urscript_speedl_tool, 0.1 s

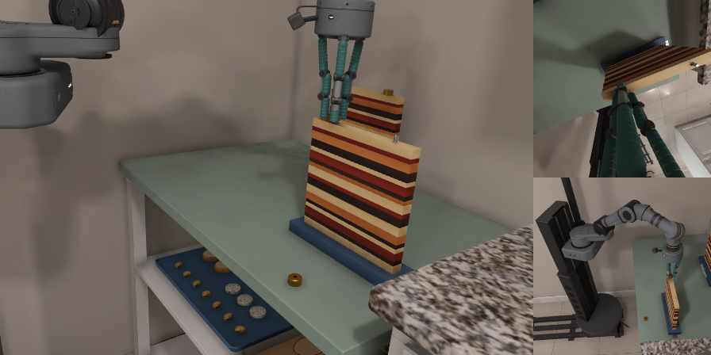R 136 178 875, 0 100 -1, 82 0 -57, 23. Base. Camera 442, 2 34 94, 100 -5 0

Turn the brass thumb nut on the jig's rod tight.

speedl(in_tool([0.000, 0.000, 0.000, -0.02, -0.02, 2.03]), a=5)
rq_move(212)
set_base([0.000, 0.000, 0.00])
